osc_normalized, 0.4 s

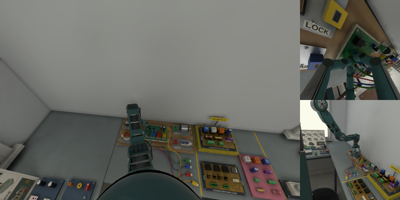R 523 19 56, -12 -55 -82, -9 -82 56, 9, tips 0 -2 145, 16 9 152, -16 9 152. Base. Camera 110 -1 844, 67 -2 -74, -2 -100 0

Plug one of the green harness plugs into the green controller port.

[0.004, -0.009, 0.164, 0.000, 0.000, 0.000, 0.62, 0.000, -0.121, 0.044, 0.042, 0.029, 0.006, -0.030, 0.013, 0.001, 0.000, 0.000, 0.000]
